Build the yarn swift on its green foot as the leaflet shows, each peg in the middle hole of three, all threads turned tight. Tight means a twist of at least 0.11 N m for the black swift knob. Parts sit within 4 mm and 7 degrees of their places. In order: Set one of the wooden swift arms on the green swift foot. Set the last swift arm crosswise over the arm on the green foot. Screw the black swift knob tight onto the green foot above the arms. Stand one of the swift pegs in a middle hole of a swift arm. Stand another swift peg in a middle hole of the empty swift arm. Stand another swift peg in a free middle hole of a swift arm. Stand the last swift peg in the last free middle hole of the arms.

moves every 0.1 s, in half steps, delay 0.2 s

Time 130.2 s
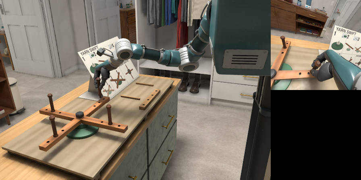C524 R454606513475595482436498577006t515534624i524554625m506556625r491540560l480539554e560584527

hold
R501500497
R499504496
R498508494
R495508493501500502500
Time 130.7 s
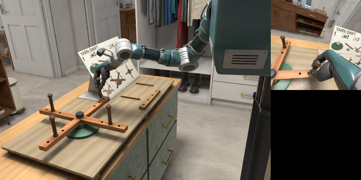C524 R454607513475595482436497577006t515534624i524554625m506556625r491540560l480539554e559584527

R497508493
R497508493
R497508493
R498510494
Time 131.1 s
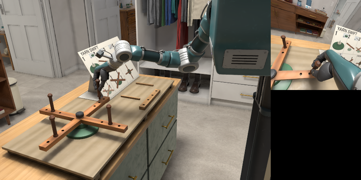C524 R453608512474595483436497577006t515534624i524554625m506556625r491540560l480539554e559585526

R500510496
R501510497
R501510497
R501510497
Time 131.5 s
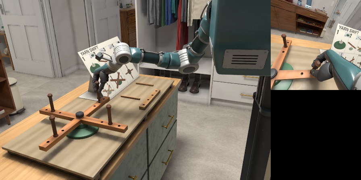C524 R452611512474595483436497577006t515534624i524554625m506556625r491540560l480539554e559585525

R501510497
R502510499
R502510499
R502508499
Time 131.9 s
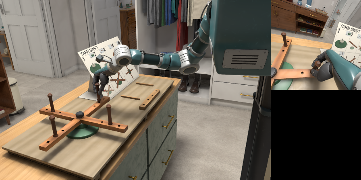C524 R452613512475595482436497577006t515534624i524554625m506556625r491540560l480539554e560586524

R499508498e499498503
R499510498e499498503
hold
hold
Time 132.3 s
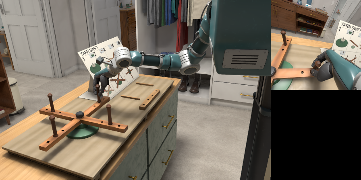C524 R452615512475595482436497577006t515534624i524554625m506556625r491540560l480539554e560586525

R501500497
R501500497502500499500
hold
hold
hold
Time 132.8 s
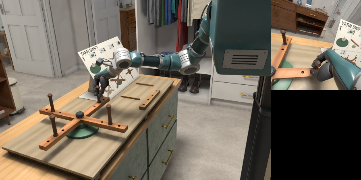C524 R452616512475595483436497577006t515534624i524554625m506556625r491540560l480539554e560586524

hold
hold
R504500499
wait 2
R501498497
hold
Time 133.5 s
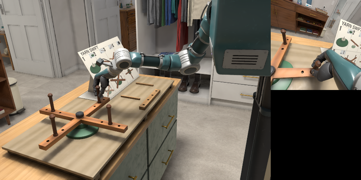C524 R452616512475595483436497577005t515534624i524554625m506556625r491540560l480539554e560586524

Rt501509497i499495498m500496498l500499500
R501498497t500502500i500499500m500499500l500499500
R501496497t500499500i500501500m500501500l500501500
Rt500499500i500501500m500502500l500501500
R501496497t500498500i500502500m500502500
Rt500498500i500503500m500503500
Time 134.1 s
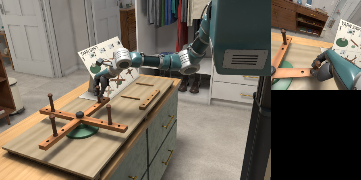C524 R452616512475595483436497577008t515533624i524555625m506557625r491540560l480539554e560586524

R502488499t500493500i501511500m500509500r500500502l500500501
R508466505t500488500i500515500m500513500l500500503
R518442512499494503500t500484500i500518500m500516500
R530424523495482504500t500482500i499518500m500517500r499500502l500500503
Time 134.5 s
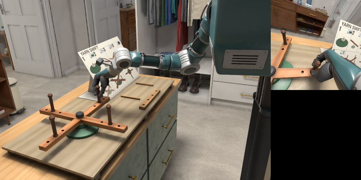C524 R453614512475595483436497577020t515528624i524562625m506564625r491540561l479539555e560585525

R546418529493472503500t500482500i500518500m500518500l500500503
R565420530491466504500t500488500r500500502l500500502
R581432522490466502500t500495500i500507500r500500502e594418571
R591440514489466504500r500500502
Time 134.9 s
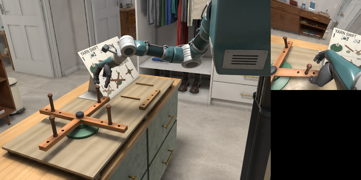C524 R460599517476594477426497567064t515507624i524585626m506585626r490540564l479539559e569576536

R594446511489466504500
R591450508491466504500e607412532
R584452506490468502500e592454505
R578458506490470502500e580494484
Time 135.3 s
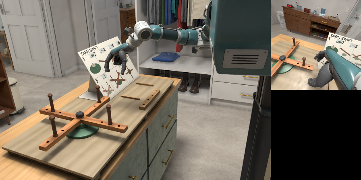C524 R478587520480592465412499548070t515504624i524589626m506589625r490540566l479539559e591557547

R574462508493474503500
R562468506494478502500
R546476503496484501500
R527488502496490500500
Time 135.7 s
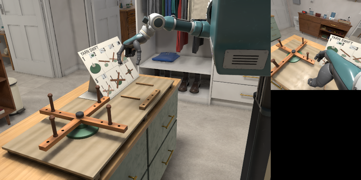C524 R491580521485589457405499531070t515504624i524589626m506589625r490540566l479539559e602556545

R511498500497496499500
R502500499
hold
hold
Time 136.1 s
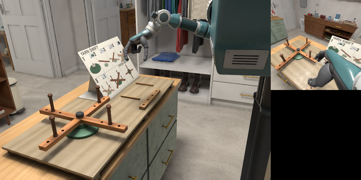C524 R498577521488588454403499523070t515504624i524589626m506589625r490540566l479539559e607559542

hold
hold
hold
hold
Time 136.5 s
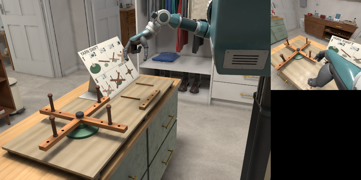C524 R498577521489588454403500524070t515504624i524589626m506589625r490540566l479539559e607559542

hold
hold
hold
hold
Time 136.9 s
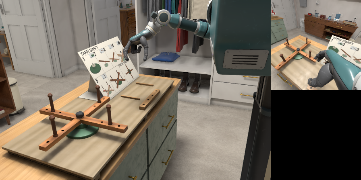C524 R498577521489588454403500524070t515504624i524589626m506589625r490540566l479539559e607559542

done
